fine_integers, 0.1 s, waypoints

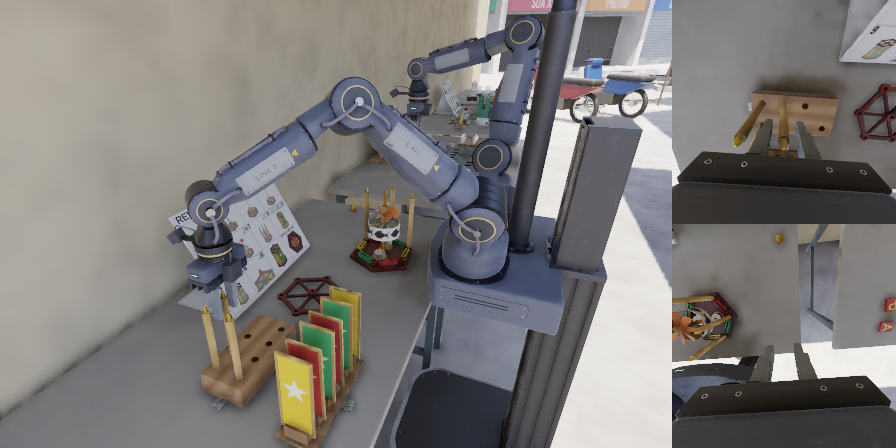R 340 -350 1148, 0 -1 -100, 0 -100 1, 28. L 482 527 986, 0 0 -100, -2 -100 0, 32. Base. Camera 8 988 1460, 40 -81 -43, -90 -43 -2
34029,-34974,114805,31364,16,17,2771,48225,52655,98607,-31406,288,-14,3187,0,0,0

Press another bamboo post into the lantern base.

34000,-35021,114800,31366,15,20,2771,48173,52652,97952,-31391,281,-47,3187,53,-48,7
